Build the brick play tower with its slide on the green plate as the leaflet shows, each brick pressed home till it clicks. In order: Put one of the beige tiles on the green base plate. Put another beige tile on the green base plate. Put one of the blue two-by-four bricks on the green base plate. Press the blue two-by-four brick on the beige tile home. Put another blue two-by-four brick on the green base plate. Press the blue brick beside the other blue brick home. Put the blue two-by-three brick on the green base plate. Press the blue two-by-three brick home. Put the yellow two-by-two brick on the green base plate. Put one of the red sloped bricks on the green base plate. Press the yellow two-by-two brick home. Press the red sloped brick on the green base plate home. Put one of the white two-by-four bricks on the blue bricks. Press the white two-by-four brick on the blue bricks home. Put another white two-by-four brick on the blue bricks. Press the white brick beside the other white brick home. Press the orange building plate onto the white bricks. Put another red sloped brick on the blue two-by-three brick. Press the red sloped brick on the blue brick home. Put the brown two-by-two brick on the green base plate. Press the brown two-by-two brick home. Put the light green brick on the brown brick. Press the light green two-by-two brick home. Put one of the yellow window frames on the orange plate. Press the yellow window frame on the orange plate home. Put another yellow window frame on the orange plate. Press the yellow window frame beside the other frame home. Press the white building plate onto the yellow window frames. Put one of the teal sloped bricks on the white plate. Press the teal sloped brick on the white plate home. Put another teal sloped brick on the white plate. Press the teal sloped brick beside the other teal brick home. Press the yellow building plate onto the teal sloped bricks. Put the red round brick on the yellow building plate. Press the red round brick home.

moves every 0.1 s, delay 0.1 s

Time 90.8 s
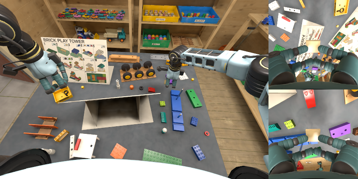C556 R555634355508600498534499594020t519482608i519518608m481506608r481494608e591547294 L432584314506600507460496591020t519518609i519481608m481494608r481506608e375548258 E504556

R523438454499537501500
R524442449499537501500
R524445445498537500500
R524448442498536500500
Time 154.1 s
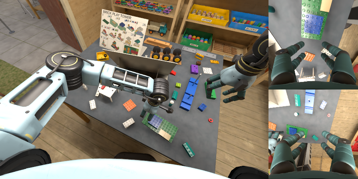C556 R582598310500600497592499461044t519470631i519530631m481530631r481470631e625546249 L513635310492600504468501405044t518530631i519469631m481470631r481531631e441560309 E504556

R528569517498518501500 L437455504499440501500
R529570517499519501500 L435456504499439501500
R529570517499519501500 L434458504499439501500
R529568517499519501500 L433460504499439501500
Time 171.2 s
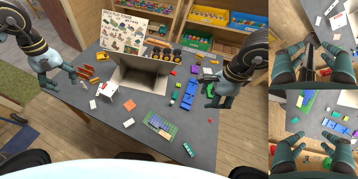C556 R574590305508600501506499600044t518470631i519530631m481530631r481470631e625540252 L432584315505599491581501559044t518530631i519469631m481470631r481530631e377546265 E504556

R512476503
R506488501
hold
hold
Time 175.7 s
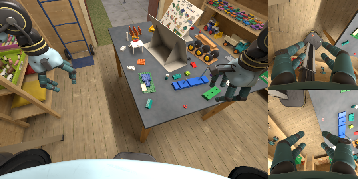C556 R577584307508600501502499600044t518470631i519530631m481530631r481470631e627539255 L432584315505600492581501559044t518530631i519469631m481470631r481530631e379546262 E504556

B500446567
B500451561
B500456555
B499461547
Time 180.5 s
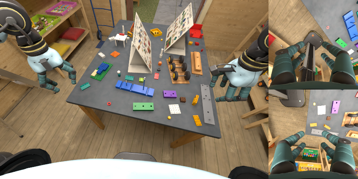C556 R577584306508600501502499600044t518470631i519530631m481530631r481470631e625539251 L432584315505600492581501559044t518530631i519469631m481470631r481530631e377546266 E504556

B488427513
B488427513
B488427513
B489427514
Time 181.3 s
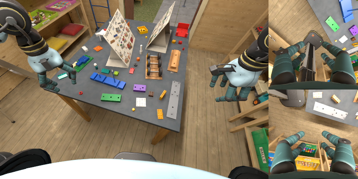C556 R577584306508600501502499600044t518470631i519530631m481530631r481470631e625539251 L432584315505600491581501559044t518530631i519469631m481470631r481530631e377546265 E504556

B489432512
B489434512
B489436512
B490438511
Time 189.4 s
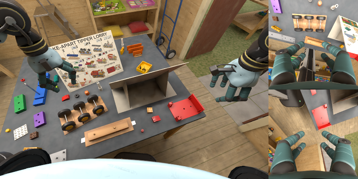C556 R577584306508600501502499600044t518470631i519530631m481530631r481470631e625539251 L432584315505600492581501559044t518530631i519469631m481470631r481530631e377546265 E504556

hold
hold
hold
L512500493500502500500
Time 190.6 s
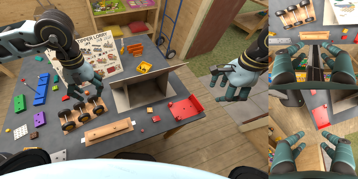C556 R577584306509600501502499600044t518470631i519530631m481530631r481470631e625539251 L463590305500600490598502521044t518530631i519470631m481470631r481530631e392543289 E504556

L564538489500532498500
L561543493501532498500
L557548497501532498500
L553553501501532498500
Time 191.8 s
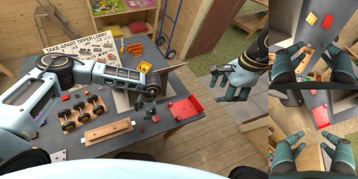C556 R576584306508600501502499600044t518470631i519530631m481530631r481470631e624539251 L513642310492599493562499422044t518530631i519470631m481470631r481530631e445566307 E504556

L507525526502512499500
L502513520
L499506511501503499500
hold
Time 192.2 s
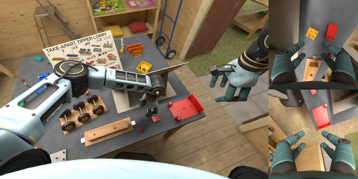C556 R576584306508600501502499600044t518470631i519530631m481530631r481470631e624539251 L516650318492600495550500414044t518530631i519470631m481470631r481530631e450569306 E504556

hold
hold
hold
L501491492500497500500
L504484484500492500500
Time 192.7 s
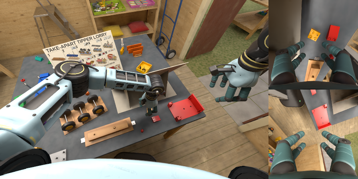C556 R576584306508600501502499600044t518470631i519530631m481530631r481470631e624539251 L516650319492600496550500413044t518530631i519470631m481470631r481530631e450569306 E504556

L506478480500480500500
L507478481500467499500
L509478490500455499500
L511480500500449500500
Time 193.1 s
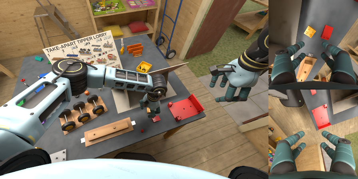C556 R576584306508600501502499600044t518470631i519530631m481530631r481470631e624539251 L519643313494600494570500429044t518530631i519470631m481470631r481530631e449567307 E504556

L511490510500446500500
L510502515500446500500
L507513512500449500500
L503520507500455499500
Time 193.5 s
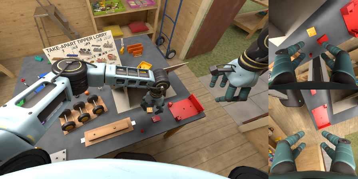C556 R576584306508600501502499600044t518470631i519530631m481530631r481470631e624539251 L523641316499600492599500483044t518530631i519470631m481470631r481530631e450568306 E504556

L500523502500468499500
L498524500500480499500
L498517499
L499509499501496500500
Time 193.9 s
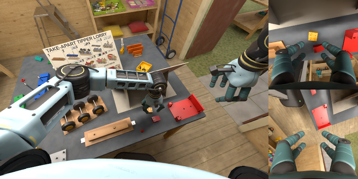C556 R576584306508600501502499600044t518470631i519530631m481530631r481470631e624539251 L523648318502600491598499520044t518530631i519470631m481470631r481530631e450573305 E504556

hold
hold
L499500499500500500500
hold
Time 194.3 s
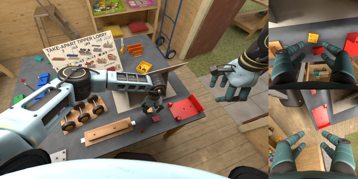C556 R576584306508600501502499600044t518470631i519530631m481530631r481470631e624539251 L523650318502600492598500522044t518530631i519470631m481470631r481530631e451573305 E504556

hold
hold
L499506499
L498512498500501500500
L498519498
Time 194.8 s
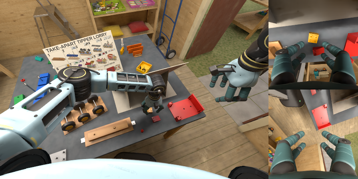C556 R576584306508600501502499600044t518470631i519530631m481530631r481470631e624539251 L523652317502600492598500522044t518530631i519470631m481470631r481530631e451574304 E504556

L498522498
L499521499500500500500
L499518499
L499513499
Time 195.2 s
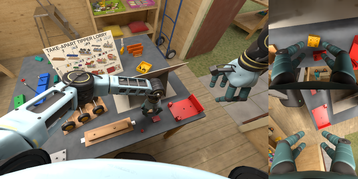C556 R576584306508600501502499600044t518470631i519530631m481530631r481470631e624539251 L523659317502600491598500521044t518530631i519470631m481470631r481530631e453577303 E504556

L499508499t500494500i500506500m500506500r500494500
Lt500497499i500504499m500504499r500496499
L499501499t500488497i500518496m500518495r500482496
Lt500495500i500504500m500505500r500495500
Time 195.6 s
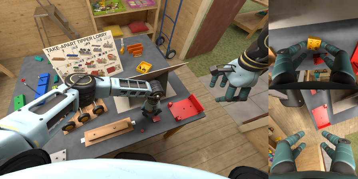C556 R576584306508600501502499600044t518470631i519530631m481530631r481470631e624539251 L523661317502600491598500521033t518524630i519476630m481476630r481524630e453578302 E504556

Li500503501m500503501r500497501
Lt500498500i500504500m500502500r500498500
Lt500487495i500522492m500519492r500480492
Lt500477490i500536482m500533483r500467483
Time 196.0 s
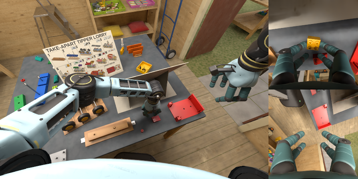C556 R576584306508600501502499600044t518470631i519530631m481530631r481470631e624539251 L523661317502600492598500521027t518522630i519478631m481484629r481516629e453578302 E504556

Lt500476489i500537479m500531482r500469482
Lt500476490i500537480m500520489r500480489
Lt500479492i500533484m500516492r500484492
Lt500481493i500531486m500513494r500486494
Lt500483494i500529487m500511494r500489494
Lt500484495i500526489m500509495r500491495
Lt500486495i500524490m500507496r500493496
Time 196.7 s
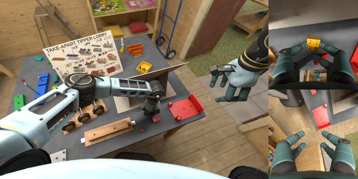C556 R576584306508600501502499600044t518470631i519530631m481530631r481470631e624539251 L523661317502600491598500521025t518521630i519479630m481495626r481506626e453578302 E504556

Lt500487496i500523491m500506497r500494497
Li500521493m500505498r500495498
Lt500488497m500504498r500496498
L498499498i500520493
Lt500489497m500503498r500497498
Li500518494m500502499r500498499
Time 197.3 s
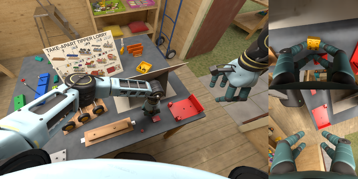C556 R576584306508600501502499600044t518470631i519530631m481530631r481470631e624539251 L523661317502600491598500521026t518521631i519479631m481494626r481506627e453578302 E504556

Lt500490497i500517494m500501499r500499499
Li500516495m500501500r500499500
hold
L499498500t500491498m500501500r500499500
L499494499i500516495
L499486495500501500500i500515495m500501500
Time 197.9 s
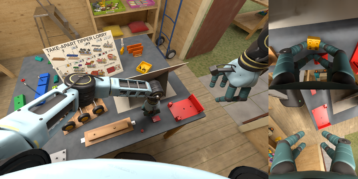C556 R576584306508600501502499600044t518470631i519530631m481530631r481470631e624539251 L523661317502600491598500521026t518522631i519479631m481493627r481507627e453578302 E504556

L499476487500502500500m500499500r500501500
L495464479500506500500t500492498i500513496
L487452475500511500500m500498501r500502501
R495505499 L478442474500517500500t500493498i500512496
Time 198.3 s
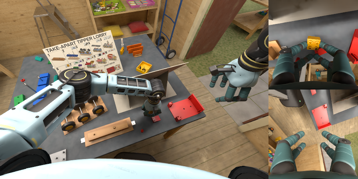C556 R576584306508600501502499600044t518470631i519530631m481530631r481470631e624539251 L522650312502600492599500515027t518522631i519479631m481492627r481508627e448573305 E504556

R488515500500499500500 L468436476499520500500
R480528500500497500500 L461433479499522501500
R473538501500495500500 L456432482499523501500
R469547501500492500500 L452432485499523501500
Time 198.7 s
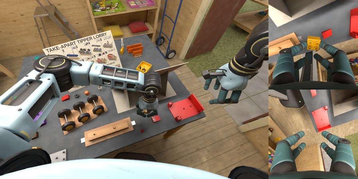C556 R571592307508600501500499600044t518470631i519530631m481530631r481470631e623540255 L511628305500600492600499491027t518522631i519479631m481491628r481509628e435562308 E504556

R465553501500490500500 L450434488499523501500
R462556501500489500500e484504538 L446437491499523501500m500499500r500501500
R461558501500489500500e480506542 L442440494499523501500
R461558502500489501500e475509544 L437445498499523501500
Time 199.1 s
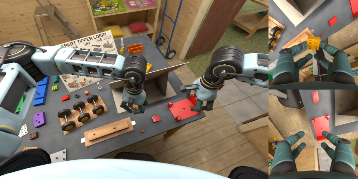C556 R560610307509600501488500599044t518470631i519530631m481530631r481470631e618541267 L494606301498600493594499466027t518522631i519479631m481490628r481510628e418551306 E504556

R461558502500488501500 L433450503499523502500
R461558501501488501500 L429457507499523502500t500492498i500513496m500501500r500499500
R461558501501488501500 L427463512499523501500
R463556501501489501500 L425470516499523501500i500514495m500502499r500498499
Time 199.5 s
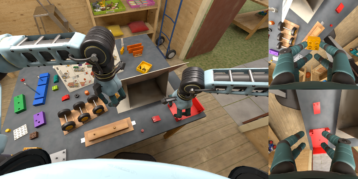C556 R547630308509600502475500597044t518470631i519530631m481530631r481470631e608546282 L471591303496600494582499442027t518522631i519479631m481491628r481509628e398545294 E504556

R466552501500490500500 L423477519499523501500i500513496e452497451
R471544501500492500500 L425483521500522502500m500500499r500500499
R476536501501495501500 L431488521500520501500
R483525501501497501500 L441492520500516501500
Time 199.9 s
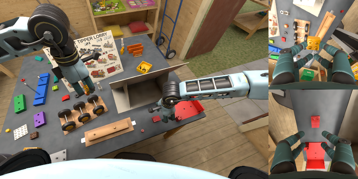C556 R537646309509600502466501594044t518470631i519530631m481530631r481470631e597555291 L446585310494600495564499423027t518522631i519479631m481491627r481509627e384546278 E504556

R491514500 L452495517500512501500i500514495m500501500r500499500
L466497512t500490497i500516495m500503500r500498500
L481499507i500517494m500503499r500497499
Li500516494
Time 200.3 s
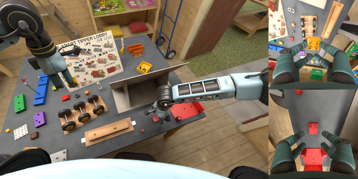C556 R534650309508600503464500593044t518470631i519530631m481530631r481470631e595557292 L433584315494600495556499417026t518522631i519479631m481493627r481508627e379547270 E504556

R501500499 Lt500491497i500515495m500501500r500499500
L501499499500500501500i500514495m500499500r500500501
Lt500492498m500499501r500501501
Li500513496
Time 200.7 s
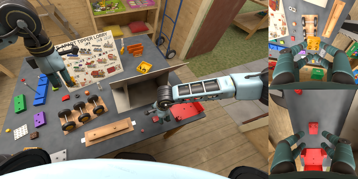C556 R534650309508600503464500593044t518470631i519530631m481530631r481470631e595557292 L432584315493600495556500417026t518522631i519479631m481492627r481508628e379547270 E504556

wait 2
Lm500499500r500501500
L502500499t500492498i500512496
Lt500493498m500498500r500502500
Lm500499500r500501500
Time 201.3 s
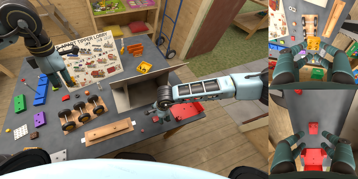C556 R534650309508600503464500593044t518470631i519530631m481530631r481470631e595557292 L433584315493600495556500417027t518522631i519479631m481491628r481509628e379547270 E504556

L501499498t500492498i500513496m500501500r500499500
L501499498t500491497i500515495m500503499r500498499
Lt500490497i500516495r500497499
R501501499 Li500515495
R501506499 Lt500491498r500499500
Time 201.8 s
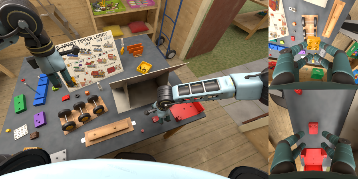C556 R534650309508600503464500593044t518470631i519530631m481530631r481470631e595557292 L433584315493600495556500417026t518522631i519479631m481493627r481508627e379547270 E504556

R500513500
R500519500 Li500514495m500499500
R499522500
R500521499 Lt500492498i500513496m500498501r500501501
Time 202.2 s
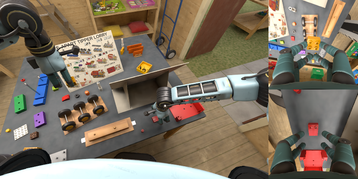C556 R534655309509600503465501593044t518470631i519530631m481530631r481470631e593561293 L433584315493600495556500417027t518522631i519479631m481492627r481508627e379547270 E504556

R500517499 Lt500493498i500512496r500502501
R500513498 Li500511497m500498501r500503501
R501508499t500507500i500494500m500494500r500506500
R501505499t500503499i500496499m500496499r500504499 Lt500494498
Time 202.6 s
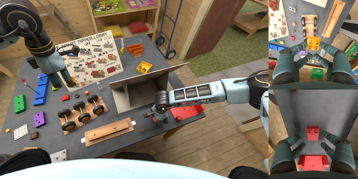C556 R534661309508600503464500593044t518470631i519530631m481530631r481470631e591563293 L433584315493600495556500417027t518522631i519479631m481491628r481509628e379547270 E504556

Rt500512497i500482496m500482496r500518496
Rt500505500i500495500m500495500r500505500
Ri500497501m500497501r500503501 Lt500492498i500514496m500502499r500498499
Rt500503500i500494499m500497500r500503500 Lt500491498i500515495m500503499r500496499
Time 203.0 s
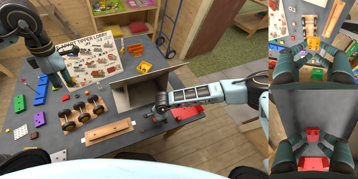C556 R534662309508600503464500593029t518477631i519522630m481519630r481481630e591564293 L433584315493600495556500417027t518522631i519479631m481490628r481510628e379547270 E504556

Rt500514495i500477491m500479492r500521492 Lt500490497i500516494m500504498r500496498
Rt500524489i500464481m500466482r500534482 Li500515495
Rm500472484r500528484 Lt500491498m500501500r500500499
Rt500522491i500467484m500484491r500517491 Li500514495m500499500r500501500
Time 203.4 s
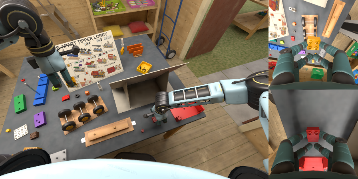C556 R534662309508600503464500593025t518479630i519521630m481505625r481495625e591564293 L433584315493600495556500417026t518522631i519479631m481493627r481507627e379547270 E504556

Rt500519493i500470487m500488494r500512494 Lt500492498
Rt500517495i500473489m500490496r500510496 Li500513496
Rt500515495i500475490m500492496r500508496 Lm500499501r500501501
Rt500514496i500477491m500494497r500506497
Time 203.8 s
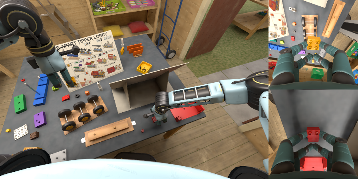C556 R534661309508600503464500593025t518479630i519521631m481506626r481494626e591564293 L433584315493600495556500417027t518522631i519479631m481492627r481508627e379547270 E504556

Rt500512496i500480493m500496498r500504498
R501497499t500510498i500483495m500499500r500501500 Lt500492498i500512496
R501494499t500509497i500484495m500500501r500500501 Lm500499500r500501500
R504486498501501500500i500484495
R511476498501503500500t500508498i500486496m500501500r500499500 Lt500493498i500511496
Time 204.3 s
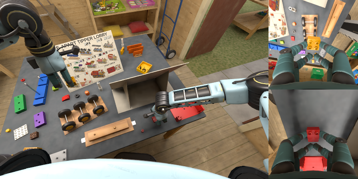C556 R534660309508600503465500594026t518479631i519521631m481507627r481493627e592563293 L433584315493600495556500417027t518522631i519479631m481491628r481509628e379547270 E504556

R519464497500509500500t500507498i500488496m500502500r500498500
R526454497500517500500t500506499i500488497m500503501r500497501 Lt500492498i500512496
R531445496500525500500i500489497r500497501 Li500514496m500502500r500498500
R535438496500530500500t500508498i500487496m500501500r500499500 Lt500491497m500503499r500498499
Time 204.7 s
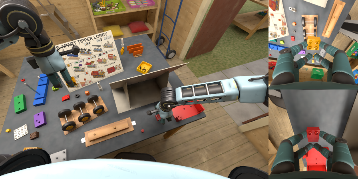C556 R541648309508600503476499597027t518478631i519521631m481509628r481491628e602555287 L433584315493600495556500417027t518522631i519479631m481490628r481510628e379547270 E504556

R537434496499533500500m500499500e537469464 Li500514495m500502499r500498499e501499501
R538433496499534500500t500508498m500499500e535470460 Li500514496
R538432496499535500500i500488496 Lt500492498i500513496m500499500r500501500
R539432495499535500500
